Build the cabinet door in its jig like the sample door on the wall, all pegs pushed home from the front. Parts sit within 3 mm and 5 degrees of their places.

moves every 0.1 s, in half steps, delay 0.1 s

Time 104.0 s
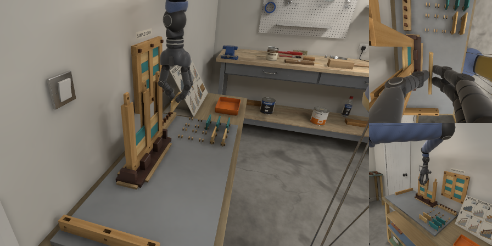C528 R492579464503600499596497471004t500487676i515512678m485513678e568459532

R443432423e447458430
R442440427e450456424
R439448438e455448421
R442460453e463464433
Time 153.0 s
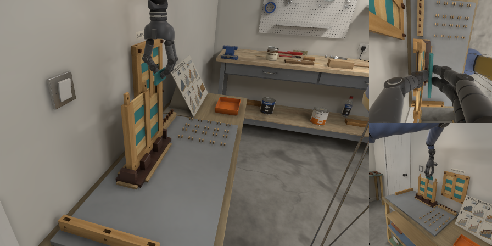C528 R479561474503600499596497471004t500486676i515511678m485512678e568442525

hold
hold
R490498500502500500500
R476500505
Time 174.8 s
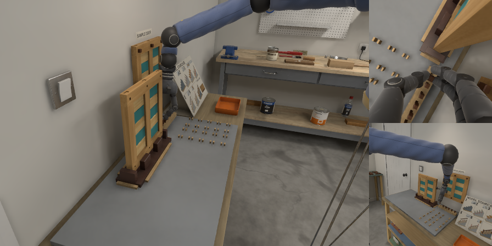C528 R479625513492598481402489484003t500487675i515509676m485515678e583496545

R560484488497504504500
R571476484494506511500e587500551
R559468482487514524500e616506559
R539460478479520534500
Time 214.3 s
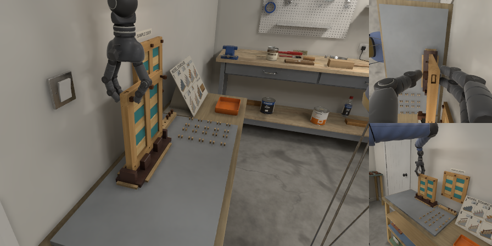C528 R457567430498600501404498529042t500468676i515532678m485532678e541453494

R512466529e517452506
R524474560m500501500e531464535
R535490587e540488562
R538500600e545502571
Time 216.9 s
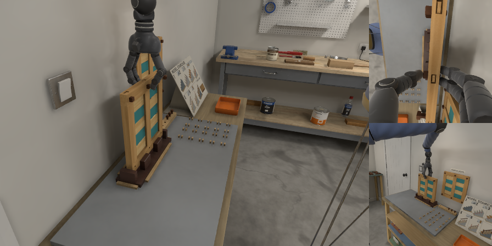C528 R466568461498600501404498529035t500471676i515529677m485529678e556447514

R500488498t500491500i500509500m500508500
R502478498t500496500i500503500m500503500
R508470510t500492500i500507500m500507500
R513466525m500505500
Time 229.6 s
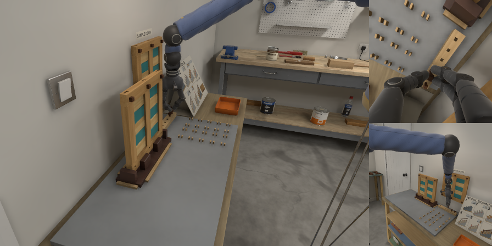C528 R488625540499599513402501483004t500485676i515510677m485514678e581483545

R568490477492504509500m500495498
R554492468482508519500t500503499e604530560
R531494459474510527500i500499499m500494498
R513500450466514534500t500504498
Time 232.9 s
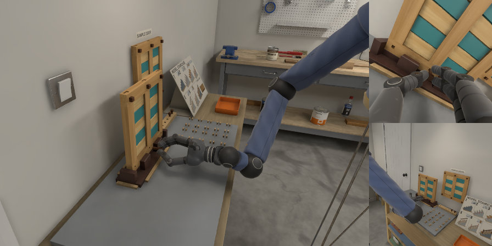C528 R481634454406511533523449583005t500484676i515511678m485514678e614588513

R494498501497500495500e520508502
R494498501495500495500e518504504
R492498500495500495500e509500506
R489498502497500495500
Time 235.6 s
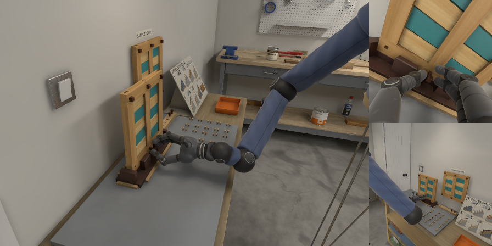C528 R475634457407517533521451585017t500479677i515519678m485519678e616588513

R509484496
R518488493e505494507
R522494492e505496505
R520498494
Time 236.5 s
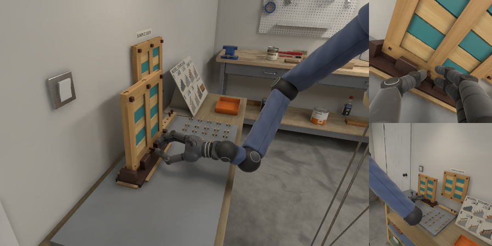C528 R479632455407517532521451585017t500479677i515519678m485520678e618588514

R500498492472504506500
R500498490460506508500e510502502
R498498489453508509500e509502504
R498500489451508508500e513502505
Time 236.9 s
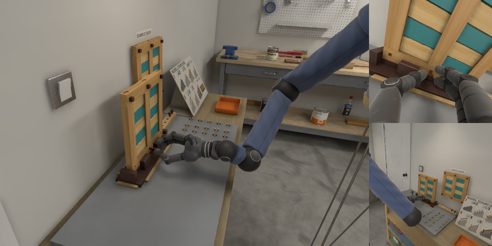C528 R479632454407519532525469592017t500479677i515519678m485520678e619589513

R500500490451508508500e517502506
R500498492456506507500e515502505
R497498493466506507500e511500504
R492496498481504504500
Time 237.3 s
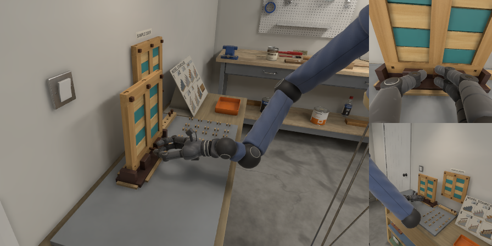C528 R479633453408525529531504595017t500479677i515519678m485520678e622590514

R488494500
R487494501
R490494500
hold
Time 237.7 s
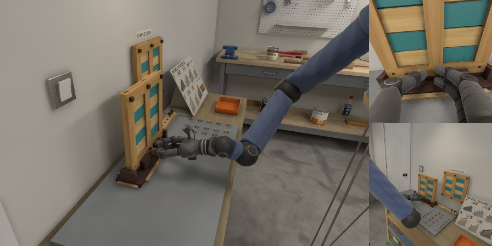C528 R476633453408526529533513594017t500479677i515519678m485520678e622590513

hold
hold
R496496499
R492498500
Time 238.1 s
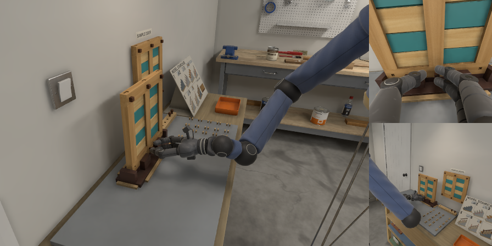C528 R475632453408526529533513594017t500479677i515519678m485520678e622590513

R490498500
R492496500
R494496499
hold
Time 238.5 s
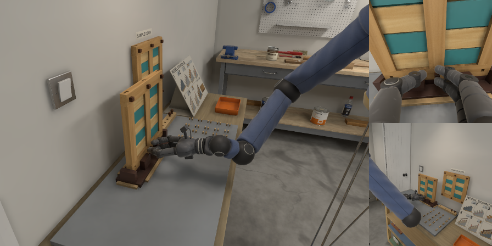C528 R473632454408526529533513594017t500479677i515519678m485520678e621590513

hold
hold
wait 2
R513496495
R528492492e512496511
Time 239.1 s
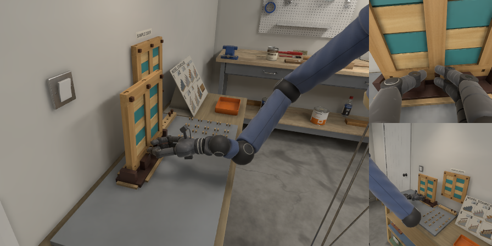C528 R473632454408526529533513594017t500479677i515519678m485520678e620590513

R550480488500498500500e523494519
R562470486500494498500t500499500i500502500m500501500e534488532
R559468500504484491500e543456568
R546470522507474485500t500499500i500501500e547414606
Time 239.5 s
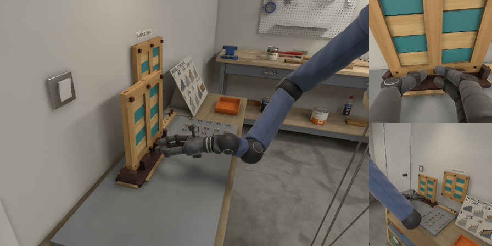C528 R482629451407527527531513594018t500479677i515519678m485520678e625589517

R531478537508466481500e546384624
R520486543508462479500e542370621
R513490548511460478500e539366608
R513492554513458476500e537364596
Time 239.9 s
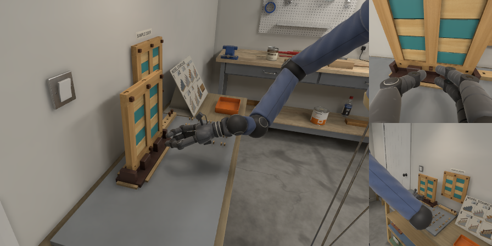C528 R490625458408537508511504599020t500478677i515521678m485520678e634569539

R514492560515456477500e534368583
R516490571517452477500e530372570
R514490581521448478500e525382556
R514492591525448479500e519396545
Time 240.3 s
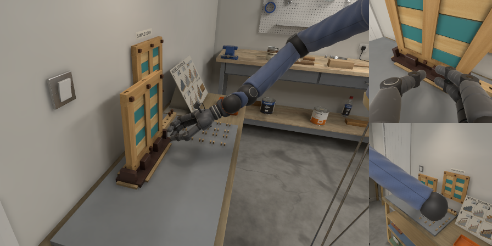C528 R493624470415551486480492598020t500478677i515520678m485520678e641543556

R513494595526448481500e510412533
R511492596530450482500
R506492597532450484500
R504494597534452485500
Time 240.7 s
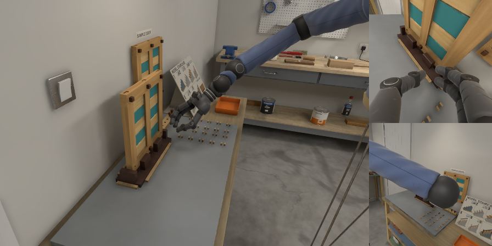C528 R496624490431566470444479580020t500478677i515520678m485520678e644524563

R502496598536454485500
R498496596538456483500e449460502
R495496593539456481500e437462497
R492498588539458480500e424468490
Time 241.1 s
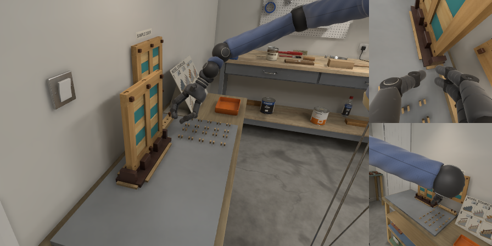C528 R497624511449580468419469550020t500478677i515520678m485520678e639515565

R491500584542460476500e407466485
R490498580543462472500
R488498575541464470500
R486498569542468466500
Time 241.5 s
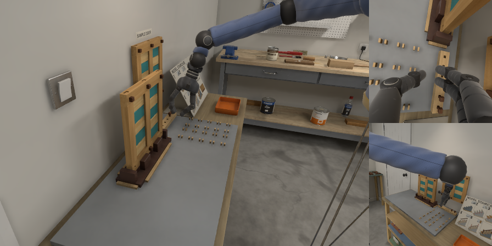C528 R496625530471594481405473514020t500478677i515520678m485520678e622508562

R485500564542470464500
R476504554537474469500
R470510545528480475500
R469512530518490483500
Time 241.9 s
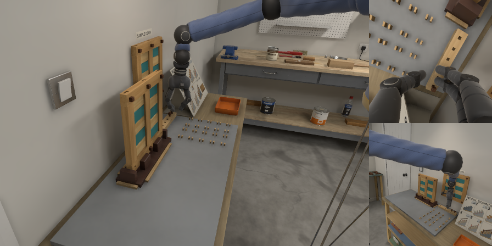C528 R493627545495600503401496488020t500478677i515520678m485520678e598503553

R472510515509496494500
R485504505
hold
hold
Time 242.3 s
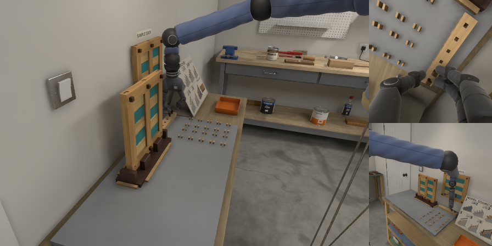C528 R488630549502599510402504482020t500478677i515520678m485520678e587504547

hold
R496500499502500500500
R492506500
R490510500
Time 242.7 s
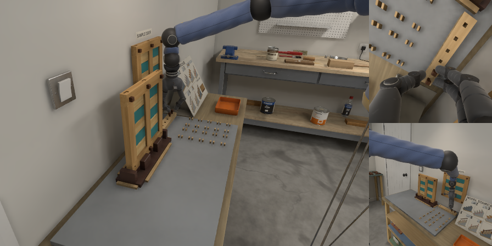C528 R487630549502599511402504482020t500478677i515520678m485520678e586504546

R489514502502500500500e477508483
R492518500
R496522497t500504500i500495500m500496500
R500520498t500505500i500494500
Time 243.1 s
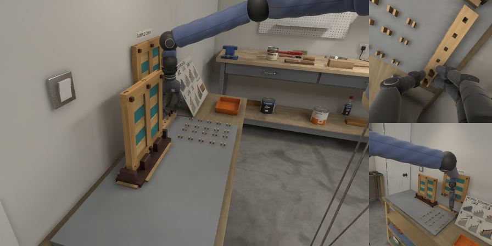C528 R484634550502599512402504482020t500478677i515520678m485520678e583505544

R500514498t500505500i500494500m500496500
Rt500504500i500496500m500495500
R503500496t500502499i500498499m500499500
Rt500505498i500496498m500497499
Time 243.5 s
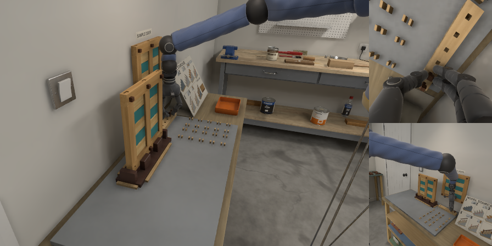C528 R484638550502599512402504483009t500484677i515514678m485516678e582508543

Rt500507497i500494498m500495498
Rm500494498
hold
R502494498i500498499
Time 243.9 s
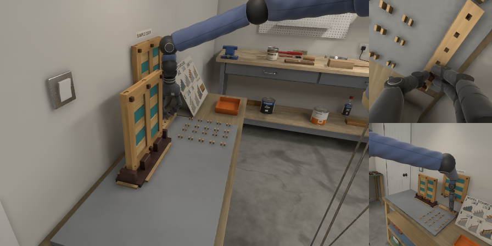C528 R484638550502599512402504482003t500487675i515509676m485516678e582508543

R502484498m500493498
R501470496
R501456496t500504499
R505448497m500494498
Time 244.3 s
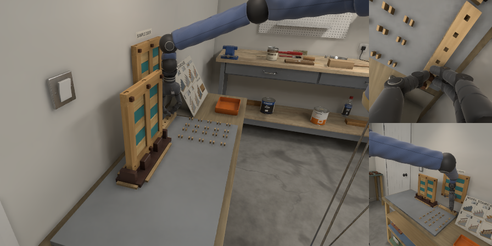C528 R484636550501599512402504482002t500487675i515507676m485515678e583506544

R520448494
R537458487i500500501
R543474489i500501501
R543484489t500503499m500495498e533492519
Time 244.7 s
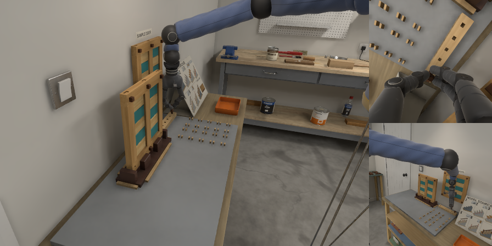C528 R488626549501599512402503483002t500487676i515507676m485515678e588502548

R555488481497504504500t500502499i500501500m500496498e549492529
R564488466494506509500i500502501m500496499
R551494443488512520500t500501500
R521498419481518531500
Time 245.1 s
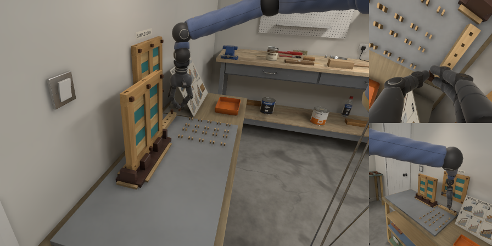C528 R499623545498599511401500485003t500486676i515508677m485515678e601499555

R498500402476522538500t500502499m500495498
R486502391473526541500t500503499m500496499e581534523
R483502384473528543500t500502499m500497499e574534517
R482502380473528541500e563542511
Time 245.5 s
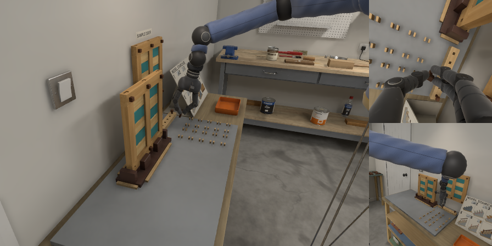C528 R500624525473596498404473503004t500486676i515510677m485515678e619505562

R483504378473528539500t500501500i500501500e548550504
R482506380474528537500e537552500
R480504379474528537500e524558493
R481506377474528535500e513568486
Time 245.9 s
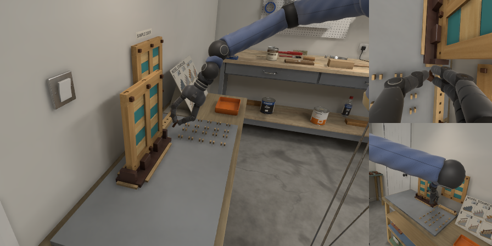C528 R495625500447584491418451529005t500485677i515510677m485515678e628514563

R481508377475528534500e501578478
R480508379477530534500m500498499e490588469
R481506386479530534500e483596462
R484506392481528533500e479604453
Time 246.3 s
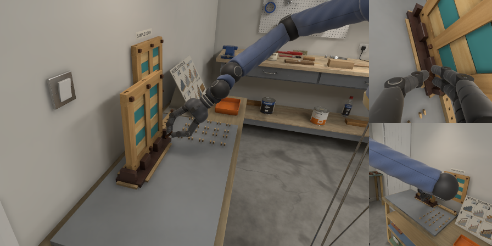C528 R490626474427567491440441554005t500485677i515511677m485515678e627529558

R486506401483526531500e473608443
R489508408485524532500e467612432
R487508414488524530500m500497499e464616419
R487506418488524530500e461620404
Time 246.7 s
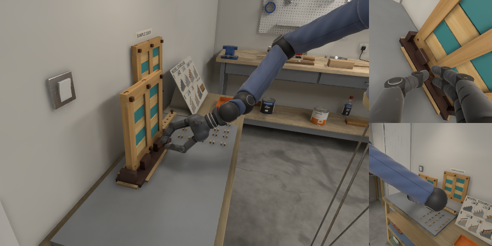C528 R486627453413549498464439571005t500485677i515511677m485515678e620551547

R489508418488524530500e460622389
R489510418490524531500e460622377
R486510419491526533500e461620363
R481512423491526533500e463614353
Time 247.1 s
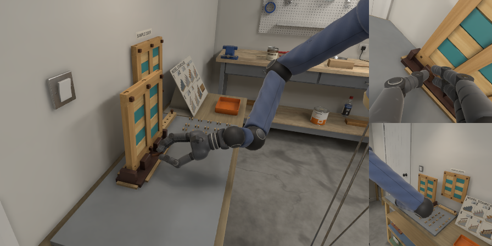C528 R483628436405531509488442581005t500485677i515511677m485515678e612575525

R473514435492524529500e475594364
R463520460496518522500e495572395
R462524484498510512500e510548431
R472520498e514528464
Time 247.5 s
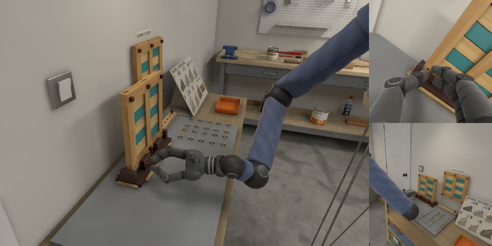C528 R476630424403514522512448585005t500485677i515511677m485515678e607594499

R481512502e509514486
hold
hold
hold
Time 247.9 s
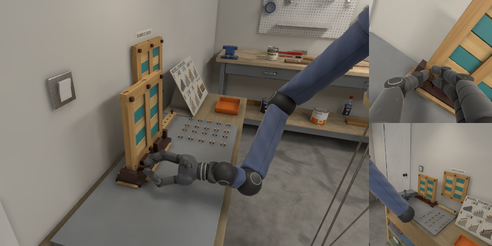C528 R472634425404512524514449585005t500485677i515511677m485515678e609598494

hold
R500498498
R498500500
R496500499498498500500
R496500499496498499500
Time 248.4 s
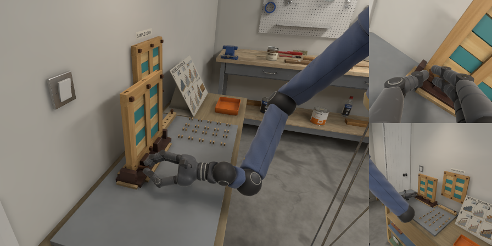C528 R471634425404512524514449585005t500485677i515511677m485515678e609598494

R494500501496498499500
R491500502496498499500
R487498501
R485498503
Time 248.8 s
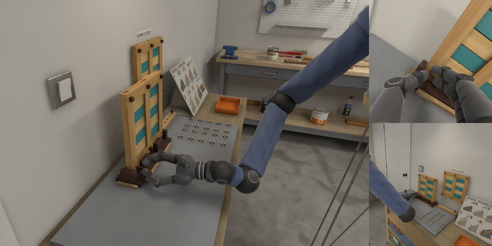C528 R470635425403513522513451586005t500485677i515511677m485515678e609597495

R487498501
R490498500
hold
hold
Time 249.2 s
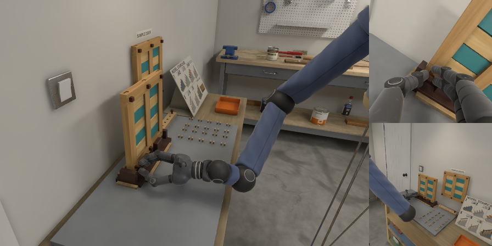C528 R467635426403513522513451586005t500485677i515511677m485515678e608597495

hold
R500496498t500501500m500499500
Rt500501500m500499500
Rt500498500i500502500m500502500
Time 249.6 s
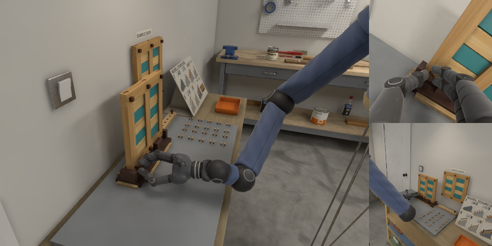C528 R467635426403513522512451586005t500485677i515511677m485516678e608597495

Rt500497500i500503500m500503500
Rt500495500i500505500m500504500
Rt500495500i500505500m500504500
Rt500494500i500503500m500501499
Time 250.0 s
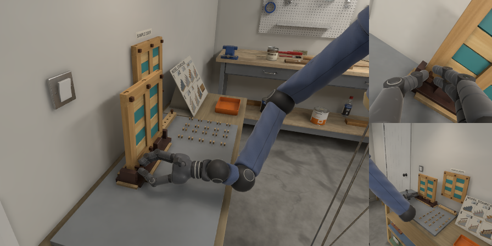C528 R467635426403513522513451586010t500484676i515514677m485519678e608597495

Rt500494501
Rt500496501i500501500m500499500
Rt500499500
Rt500499500i500501500
hold
Rt500501500i500501500
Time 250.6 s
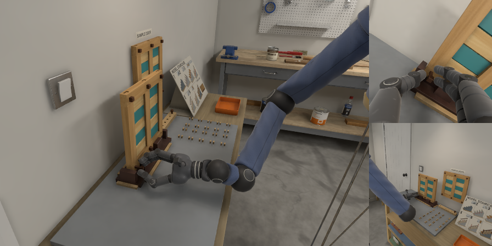C528 R467635426403513521512451586017t500478676i515517677m485519678e608597495

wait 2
R500490498
R502482498e494492507
R511484496e498494508
R520490492i500501500e505500505
R525496489
